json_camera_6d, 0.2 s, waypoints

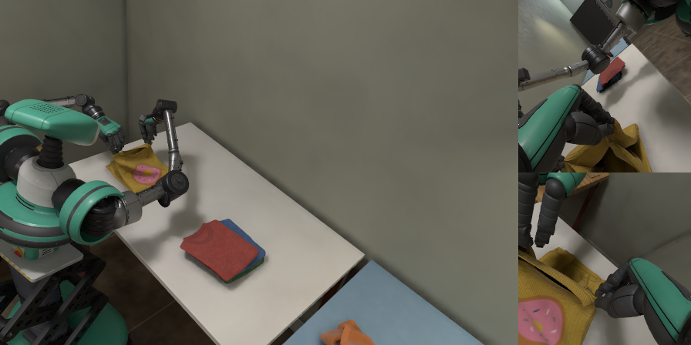R -468 -135 1734, -11 81 57, -78 -43 46, 0, tips 16 38 125, 22 53 126, 3 52 125, -13 47 122, -28 49 110. L -567 -84 1613, 17 87 47, -79 -17 59, 0, tips 15 -40 125, 21 -51 126, 5 -47 126, -13 -47 122, -28 -49 109. Base. Camera 1197, 18 -77 -61
{"right": {"position": [-0.468, -0.135, 1.734], "rotation": [-0.617, 0.397, -0.680, -0.780, -0.428, 0.457], "gripper": 0.000, "thumb": [0.016, 0.038, 0.125], "index": [0.022, 0.053, 0.126], "middle": [0.003, 0.052, 0.125], "ring": [-0.013, 0.047, 0.122], "little": [-0.028, 0.049, 0.110]}, "left": {"position": [-0.567, -0.084, 1.613], "rotation": [-0.594, 0.470, -0.652, -0.786, -0.169, 0.594], "gripper": 0.000, "thumb": [0.015, -0.040, 0.125], "index": [0.021, -0.051, 0.126], "middle": [0.005, -0.047, 0.126], "ring": [-0.013, -0.047, 0.122], "little": [-0.028, -0.049, 0.109]}, "base": [0.000, 0.000, 0.000]}

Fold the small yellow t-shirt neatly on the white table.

{"right": {"position": [-0.476, -0.133, 1.729], "rotation": [-0.616, 0.396, -0.681, -0.780, -0.428, 0.456], "gripper": 0.000, "thumb": [0.021, 0.083, 0.100], "index": [0.018, 0.026, 0.113], "middle": [0.005, 0.040, 0.119], "ring": [-0.013, 0.048, 0.122], "little": [-0.028, 0.049, 0.110]}, "left": {"position": [-0.577, -0.079, 1.608], "rotation": [-0.596, 0.468, -0.653, -0.785, -0.170, 0.595], "gripper": 0.000, "thumb": [0.021, -0.082, 0.100], "index": [0.018, -0.025, 0.113], "middle": [0.006, -0.035, 0.119], "ring": [-0.013, -0.048, 0.122], "little": [-0.028, -0.050, 0.109]}, "base": [0.000, 0.000, 0.000]}
